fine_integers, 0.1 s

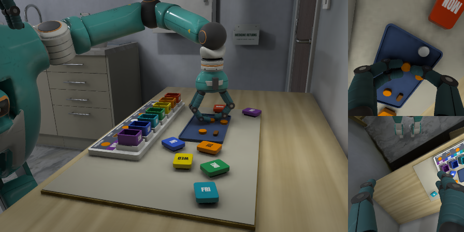R 370 -36 307, 0 0 -100, 0 100 0, 126, tips 0 -75 146, 12 74 147, -12 74 147. L 462 482 17, 0 0 -100, 64 77 0, 12, tips 0 16 129, 12 -14 131, -12 -12 130. Base. Camera 923 -162 310, -65 69 -33, 73 68 -3
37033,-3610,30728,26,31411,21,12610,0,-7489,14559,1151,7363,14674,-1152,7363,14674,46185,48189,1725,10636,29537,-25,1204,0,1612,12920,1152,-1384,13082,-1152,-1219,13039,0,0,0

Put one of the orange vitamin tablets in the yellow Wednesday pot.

37044,-3597,30725,26,31413,19,12610,0,-7487,14559,1152,7360,14675,-1151,7360,14675,46183,48190,2427,10638,29539,-32,0,0,1310,12790,1152,-1042,12915,-1151,-1078,12947,5,0,0
